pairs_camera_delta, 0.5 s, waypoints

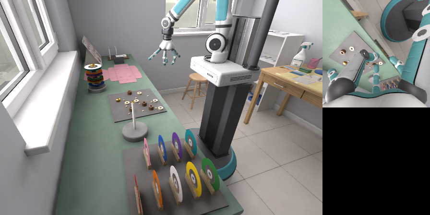R 39 -335 1189, -2 84 54, 33 51 -79, 48, tips 0 1 141, 118 -38 124, 28 38 147, -28 38 147, -118 -38 124. Base. Camera 606, 2 -84 -54

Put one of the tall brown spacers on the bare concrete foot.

position x=-1 y=+23 z=+15 rotation rx=+0.0 ry=+0.0 rz=+0.0 grip=+1 thumb thumb_x=+0 thumb_y=+0 thumb_z=+0 index index_x=+0 index_y=+0 index_z=+0 middle middle_x=+0 middle_y=+0 middle_z=+0 ring ring_x=+0 ring_y=+0 ring_z=+0 little little_x=+0 little_y=+0 little_z=+0 | base forward=+0 left=+0 turn_left=+0.0
